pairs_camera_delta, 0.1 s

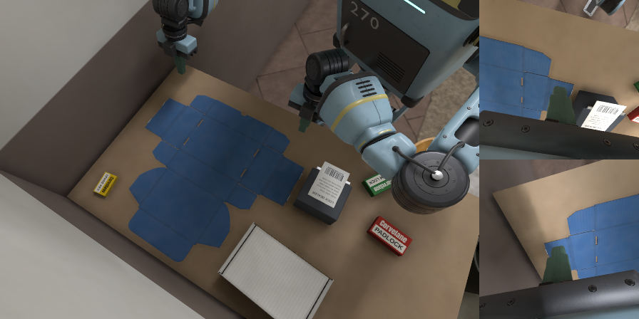R -187 -290 886, -5 54 84, 85 46 -25, 0. L 181 -93 782, -5 54 84, 85 46 -25, 0. Base. Camera 818, -5 -39 -92

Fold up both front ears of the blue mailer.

R: position x=-2 y=+3 z=+5 rotation rx=-0.8 ry=-0.5 rz=+0.3 | L: position x=+0 y=+4 z=+8 rotation rx=-0.4 ry=-0.3 rz=+0.1 grip=+1 | base forward=+0 left=+0 turn_left=+0.0
